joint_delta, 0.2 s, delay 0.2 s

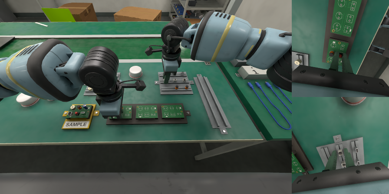R joints 129 19 -97 77 -85 85 -34, 603 -95 28, -1 0 -100, 100 1 -1, 23. L joints 120 32 -84 122 87 -96 0, 417 97 36, 0 0 -100, -100 -1 0, 11. Torso joints 258. Base. Head 0 54. Camera 231 0 398, 58 0 -81, 0 -100 0

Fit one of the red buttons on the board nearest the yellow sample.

R499501500501499499500486 L499500499501498501500515 B500500500
